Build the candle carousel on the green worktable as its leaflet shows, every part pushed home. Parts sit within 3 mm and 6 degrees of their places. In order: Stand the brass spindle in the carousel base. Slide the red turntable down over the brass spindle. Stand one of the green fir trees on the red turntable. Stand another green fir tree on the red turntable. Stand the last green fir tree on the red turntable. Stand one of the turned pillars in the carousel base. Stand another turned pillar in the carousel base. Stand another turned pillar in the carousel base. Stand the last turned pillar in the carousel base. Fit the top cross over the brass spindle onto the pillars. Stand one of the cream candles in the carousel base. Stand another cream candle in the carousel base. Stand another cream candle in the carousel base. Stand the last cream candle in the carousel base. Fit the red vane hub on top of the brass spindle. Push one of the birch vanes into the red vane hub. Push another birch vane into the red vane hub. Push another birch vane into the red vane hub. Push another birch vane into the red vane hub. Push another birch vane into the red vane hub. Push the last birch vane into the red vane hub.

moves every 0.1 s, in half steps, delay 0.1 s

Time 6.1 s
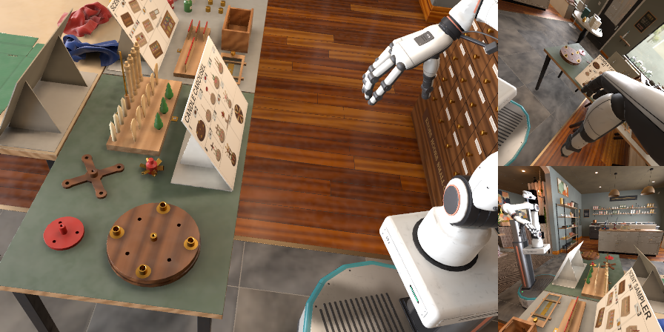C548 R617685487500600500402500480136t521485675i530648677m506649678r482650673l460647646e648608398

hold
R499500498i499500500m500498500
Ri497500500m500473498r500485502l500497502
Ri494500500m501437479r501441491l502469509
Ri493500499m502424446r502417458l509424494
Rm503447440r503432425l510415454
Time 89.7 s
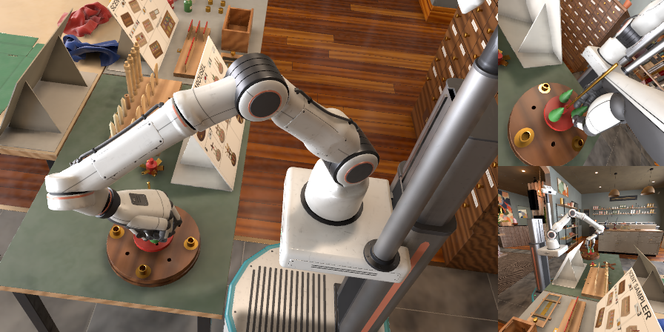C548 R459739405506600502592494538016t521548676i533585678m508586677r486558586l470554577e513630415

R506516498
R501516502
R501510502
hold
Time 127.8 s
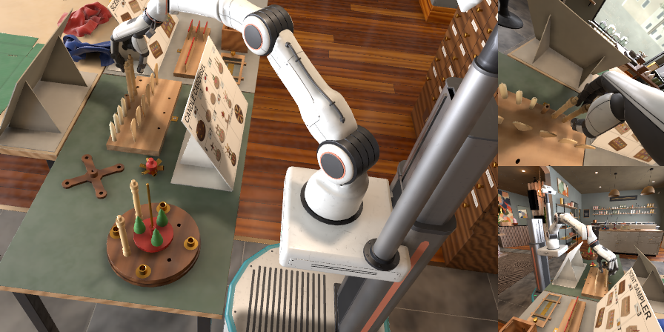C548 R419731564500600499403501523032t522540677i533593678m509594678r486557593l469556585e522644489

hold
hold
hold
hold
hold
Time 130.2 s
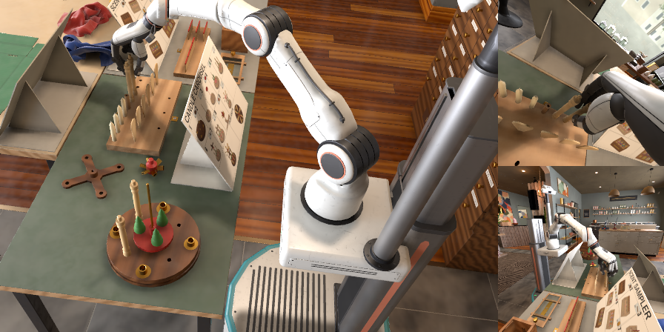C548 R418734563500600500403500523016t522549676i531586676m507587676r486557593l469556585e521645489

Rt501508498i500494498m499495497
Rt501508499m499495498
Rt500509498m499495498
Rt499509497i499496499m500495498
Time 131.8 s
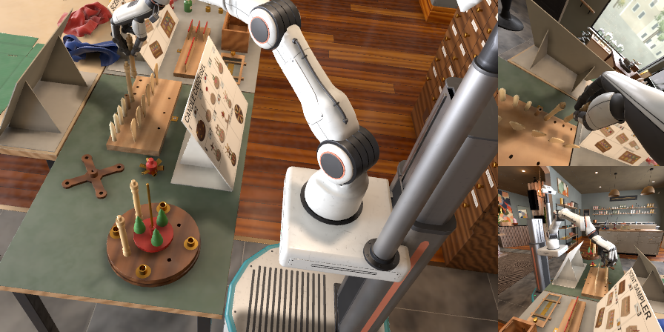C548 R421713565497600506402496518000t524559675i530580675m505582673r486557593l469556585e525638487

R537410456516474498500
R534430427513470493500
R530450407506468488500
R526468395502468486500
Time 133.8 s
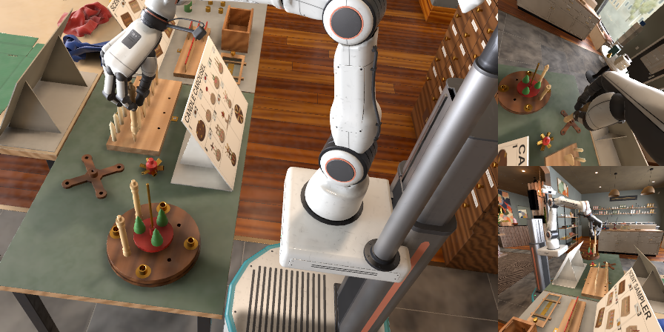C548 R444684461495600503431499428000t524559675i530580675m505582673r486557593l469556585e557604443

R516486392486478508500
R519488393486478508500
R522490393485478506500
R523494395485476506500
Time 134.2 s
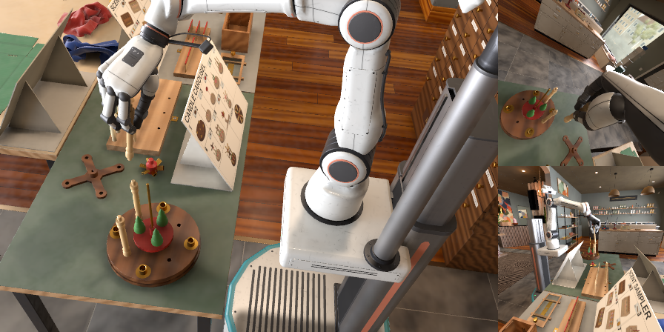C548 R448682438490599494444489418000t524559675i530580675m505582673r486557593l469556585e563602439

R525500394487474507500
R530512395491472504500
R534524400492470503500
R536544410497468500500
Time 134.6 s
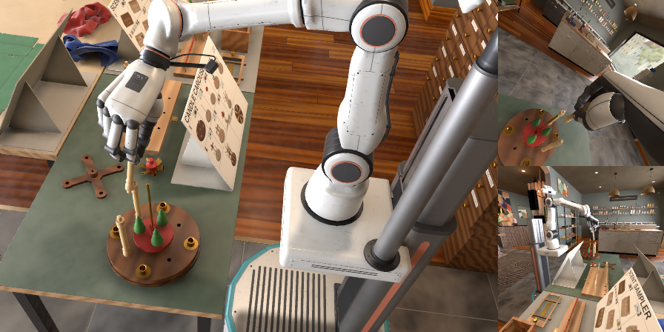C548 R452682417487598486460482410000t524559675i530580675m505582673r486557593l469556585e567602436

R540560425502466496500
R538572443508466494500
R535578460511466492500
R536584474515466490500
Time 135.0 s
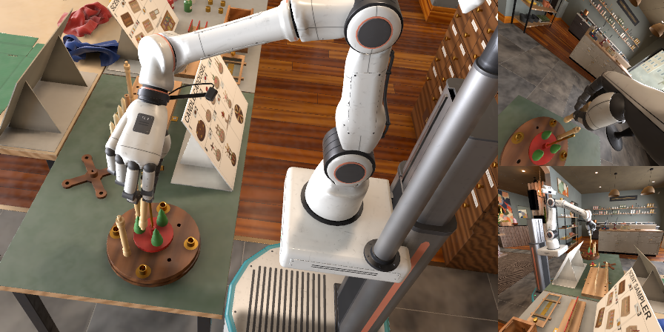C548 R461696400493599488486487402000t524559675i530580675m505582673r486557593l469556585e563602436

R533586484516468491500
R528586495514472492500
R526584501514476492500
R517572503509484496500
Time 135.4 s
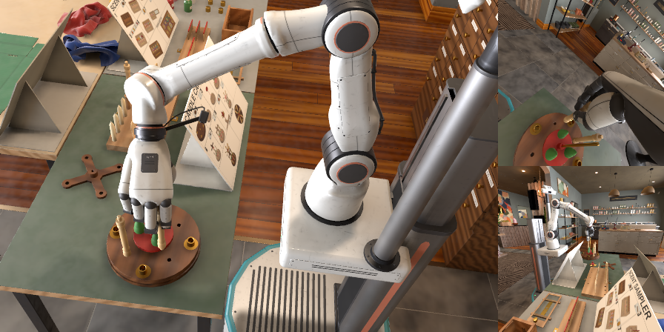C548 R468715398501600499508499400000t524559675i530580675m505582673r486557593l469556585e552604434

R508554501
R504526502
R502506503500500500500
R501496502
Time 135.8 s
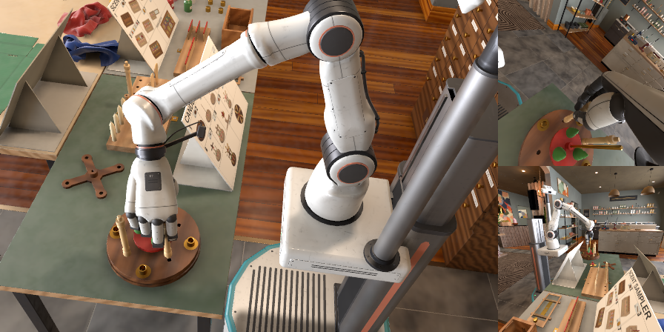C548 R470725398502600502513502401000t524559675i530580675m505582673r486557593l469556585e546606433

hold
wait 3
R502500503
hold
hold
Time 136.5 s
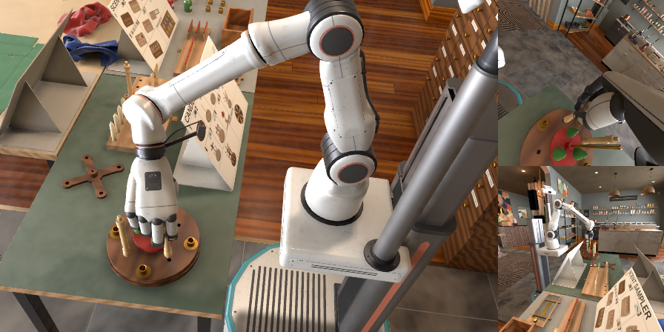C548 R470725398502600503513502401000t524559675i530580675m505582673r486557593l469556585e546606433

R501498502
hold
hold
R501498502
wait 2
R506508501
R507516500498500501500
R506512501
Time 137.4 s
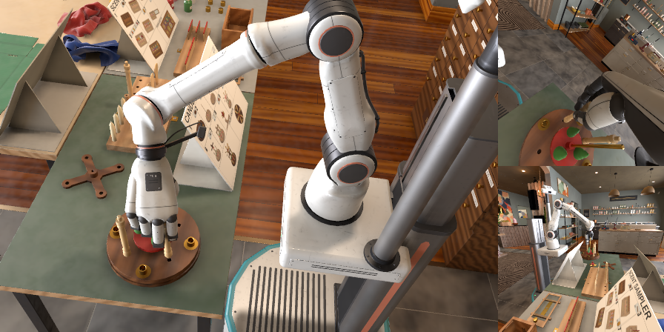C548 R470727398502600503513502401000t524559675i530580675m505582673r486557593l469556585e545607433

hold
hold
R503500500
hold
R502504499
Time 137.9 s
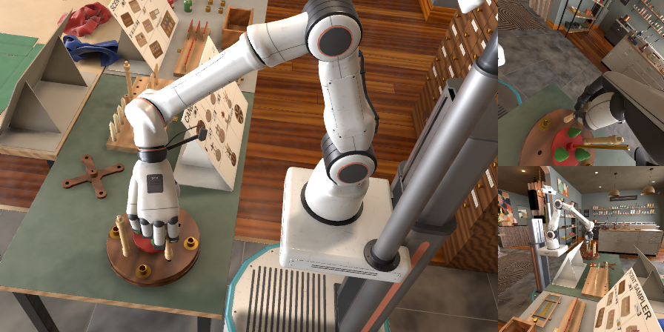C548 R470728398502600502513502401000t524559675i530580675m505582673r486557593l469556585e545607433

R500508497
R502512499
R504510502
R504506502
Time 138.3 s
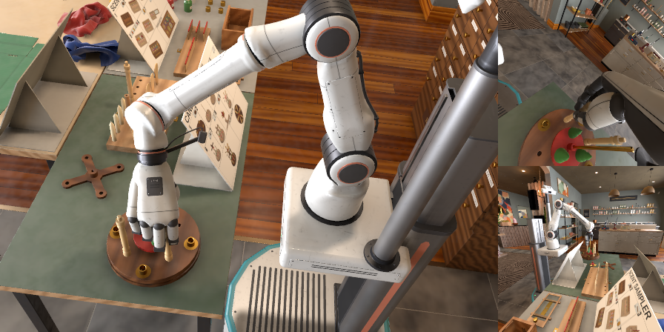C548 R470729398502600502513502401000t524559675i530580675m505582673r486557593l469556585e544607433

hold
hold
hold
R501506502
R501512502
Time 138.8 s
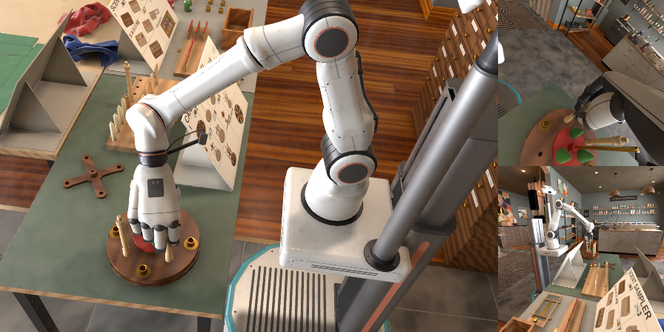C548 R471731398502600502513502401000t524559675i530580675m505582673r486557593l469556585e543607433

R501510502
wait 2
R503502500t499505498i500498499m500497499
R503500500t500501500i500500501m500499500
Rt500499500i500501500m500501500
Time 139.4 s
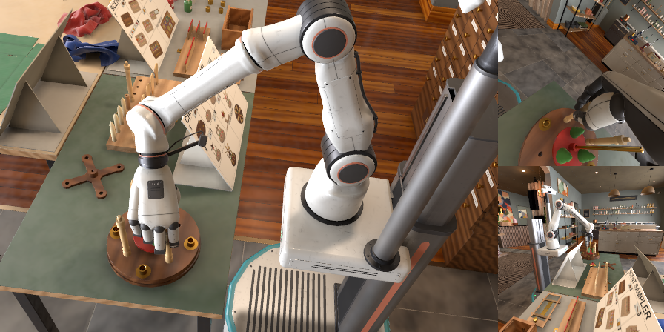C548 R470732398502600502513502401000t524559675i530580675m505582673r486557593l469556585e543608433

Rt500498500i500502500m500502500
Rt500498500i500502500m500503500
R501494502t500498500i500503500m500503500
R501476502t499486500i501511501m501511502
R501452502t498485501i502511502m503512504
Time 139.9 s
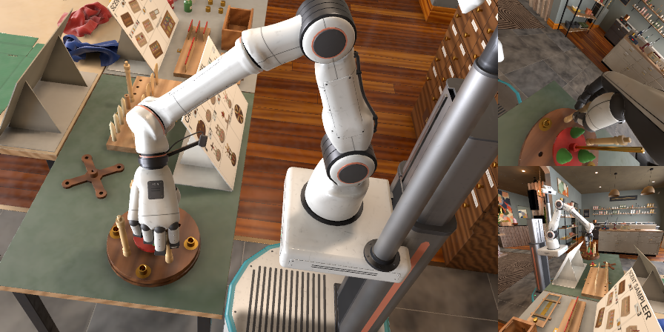C548 R471732398502600502513502401006t524556676i530583675m505585673r486557593l469556585e543608433

R501426502i502508502
R501408504t499495500i502502501m503502502
R496402515500506497500t499498500m502499501
R490402531501514494500m501497500
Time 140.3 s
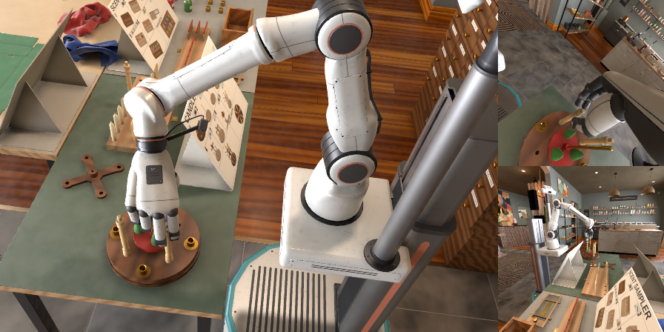C548 R470717398501600502513502401032t522541676i533593677m508597677r486557593l469556585e550605434

R485408555503524493500m500497500
R481420573504532492500
R479430581506536491500
R482436584507538493500
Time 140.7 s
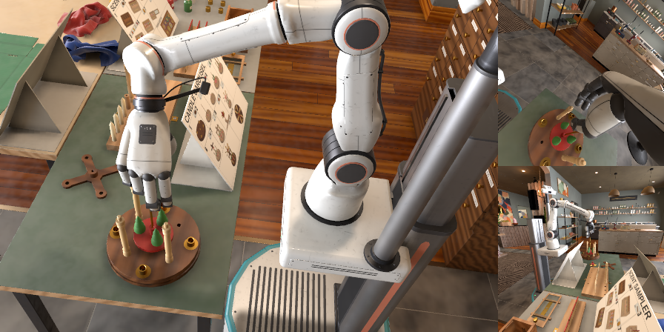C548 R467698409505600502497503400032t521540676i533593677m509593677r486557593l469556585e558603436

R482444589505538494500
R482448592504538495500
R477458595505538497500
R474468597506536498500
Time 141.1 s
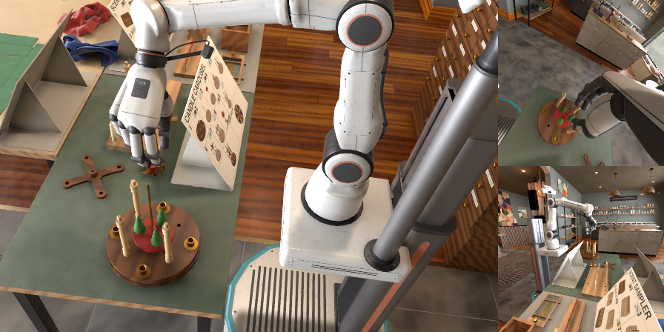C548 R463685427510599503469506405031t521540676i533593677m509593677r486557593l469556585e561603438

R466480603506534501500
R461492604506532501500
R458504603505528504500
R456512603506526505500
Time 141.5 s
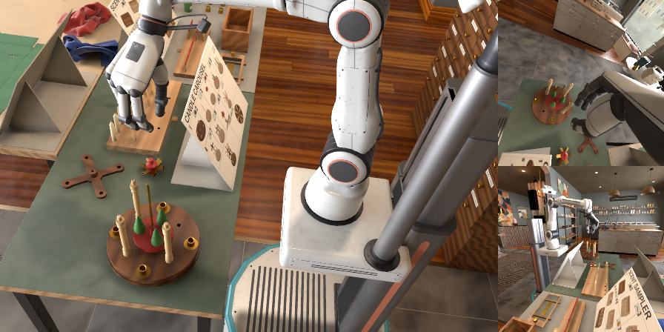C548 R456680448512599502445508417031t521540676i533593677m509593677r486557593l469556585e557604441

R454518601506524505500
R454524601506522505500
R456528600505522507500
R459528601505522507500
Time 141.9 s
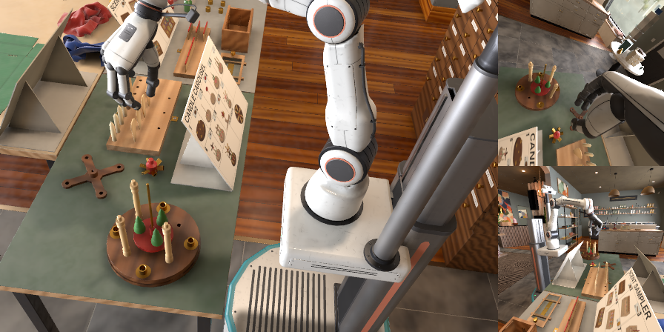C548 R447683467510599502432508427031t521540676i533593677m509593677r486557593l469556585e549606448

R462526601503524505500
R462526601503524505500
R463528603505524504500
R466528603505524504500
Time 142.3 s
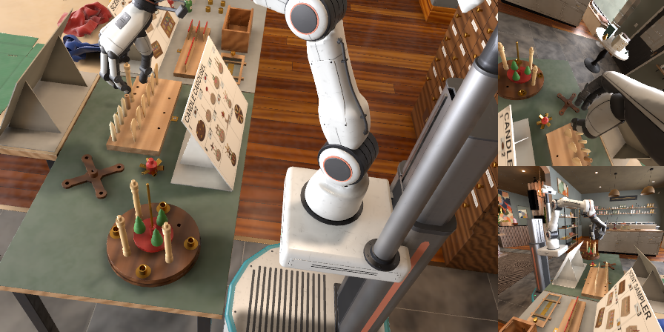C548 R437689492508600502419507441031t521540676i533593677m509593677r486557593l469556585e540612458

R467528602503526505500
R470528603502528506500
R471530604502528506500
R473532603503528505500
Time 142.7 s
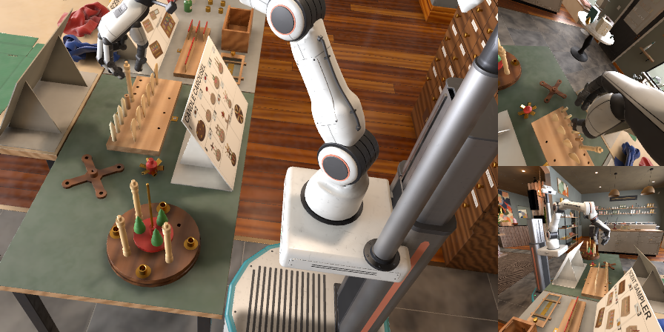C548 R429695514507600501410507458031t521540676i533593677m509593677r486557593l469556585e533620468

R472534601503528505500
R473534600503530508500
R476540601503532508500
R478548597501530509500
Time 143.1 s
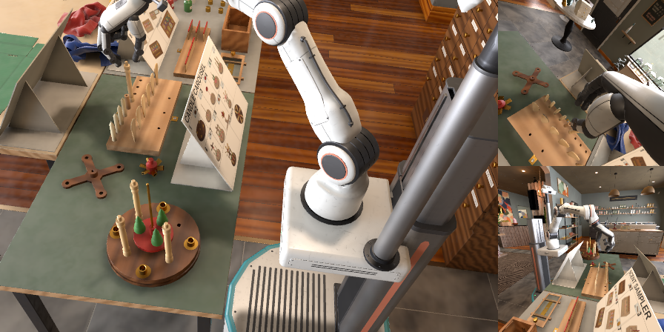C548 R423701533505600500403505475031t521540676i533593677m509593677r486557593l469556585e526630479

R483566576503524508500
R490584551502518506500
R496594525
R500594510
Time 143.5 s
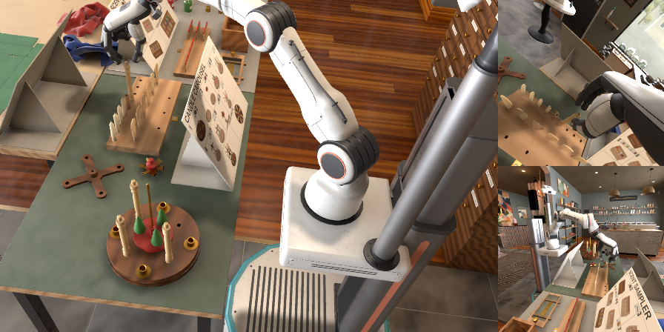C548 R418716552501600498400501496031t521540676i533593677m509593677r486557593l469556585e523641487

R502580499504500502500
R502560496
R502530496
hold
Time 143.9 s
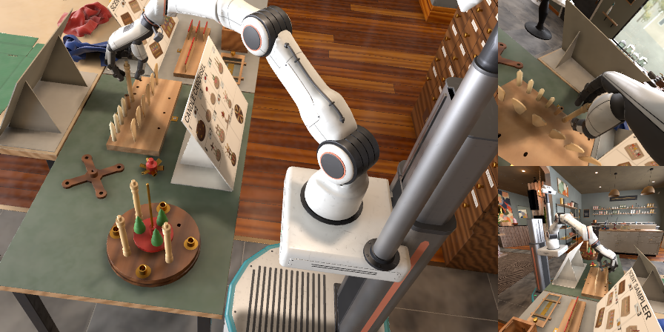C548 R418733554500600499400500497031t521540676i533593677m509593677r486557593l469556585e521645489

R502498499
hold
hold
hold
hold
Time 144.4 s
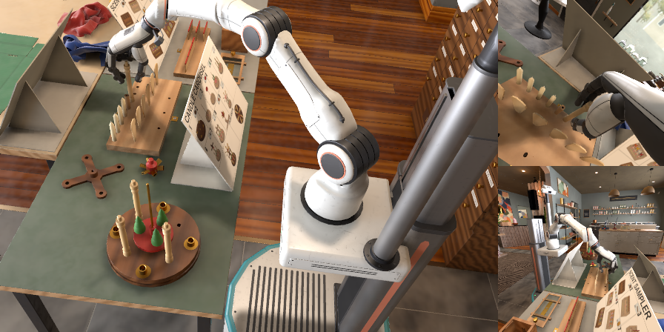C548 R418735554500600500400500497031t521540676i533593677m509593677r486557593l469556585e521645489

hold
hold
hold
R502496496
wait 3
R499496496
R498494494
hold
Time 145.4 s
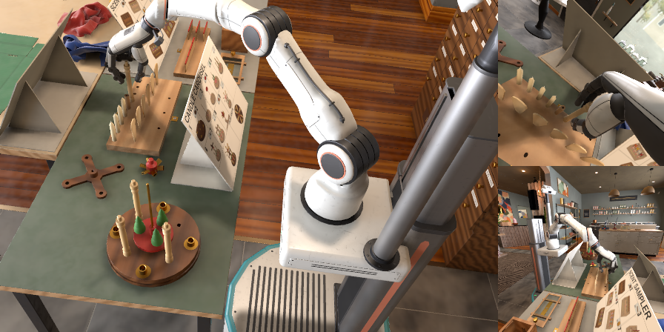C548 R418734553500600500400500497031t521540676i533593677m509593677r486557593l469556585e521645489

hold
hold
Rt500505500i498497500m499495499
Rt500506500i498496499m499494498
Rt500506500i498495499m499494498
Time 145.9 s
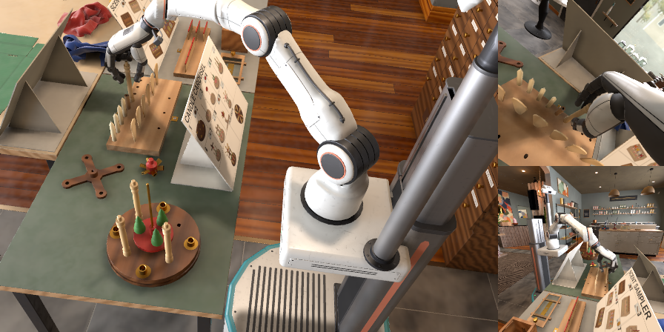C548 R417734553500600500400500497027t521543676i532592677m508590677r486557593l469556585e521644489

Rt501507499i499495499m499494497
Rt501508499m499494497
Rt501507499i500496499m499495498
Rt501507499i500496499m499496499
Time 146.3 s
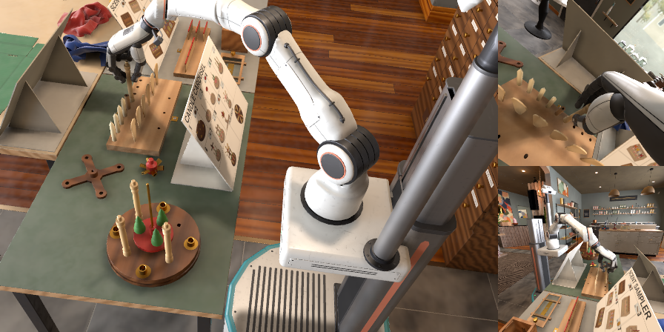C548 R417734553500600500400500497013t522550676i531586676m507583674r486557593l469556585e521644489

Rt501507499i500496499m499496499
Rt500507499i500496499m499496499
Rt499507498i499496499m500495498
Rt498509498i499496499
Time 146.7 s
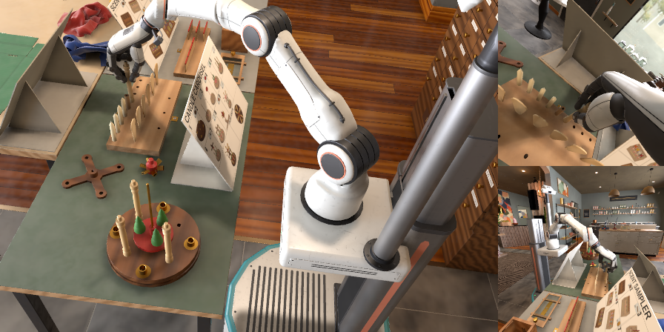C548 R417734553500600500400500497004t524556675i531581675m505581673r486557593l469556585e521644489

Rt498510497m501495497
R502496499i500496499m501494497
R500492500
R499484498
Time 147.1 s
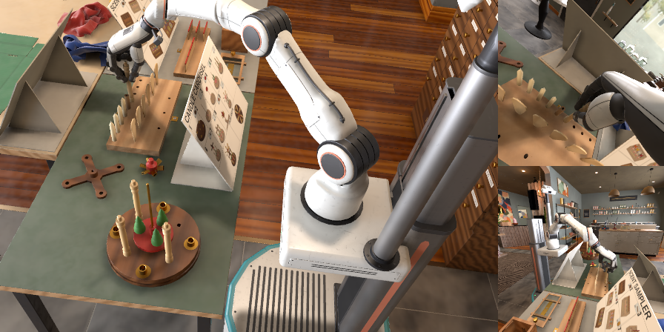C548 R417734553500600500400500497001t523558676i530580675m505581673r486557593l469556585e521645489

R500472497
R504460495501500502500
R504440492504498502500
R504426485508492504500
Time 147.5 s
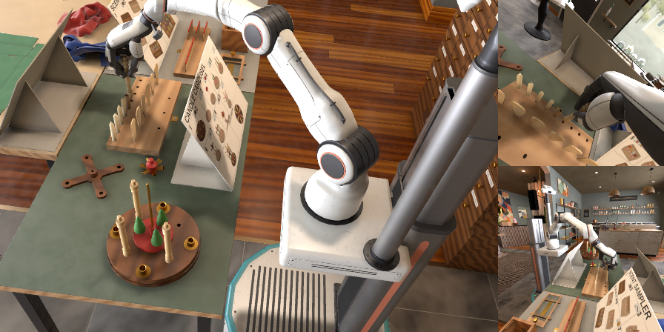C548 R417727553499600501400499497001t523557676i531579675m505581673r486557593l469556585e522643488

R507418465515482507500
R515420445519476506500
R518428426521472505500
R520442412516470506500
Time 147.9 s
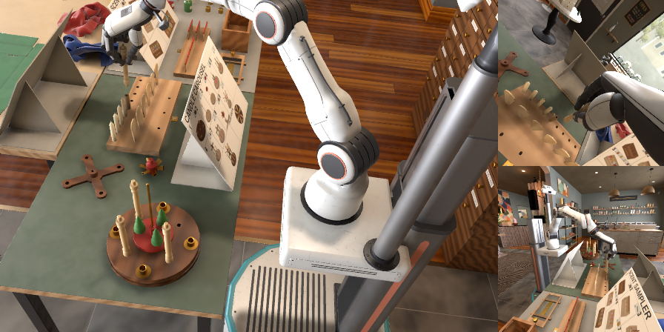C548 R419710545493599512402496483001t523557676i531579675m505581673r486557593l469556585e527630480

R522456400510472503500
R523466395503474500500
R521478392498476497500
R522486393493478493500
